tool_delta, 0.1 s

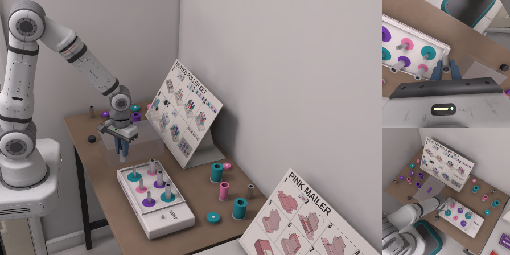R -198 958 1256, 0 100 0, -83 -1 56, 20. Base. Camera 1085, 3 56 83, 100 -5 0

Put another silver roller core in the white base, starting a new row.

R503480487500500520480 B500500500
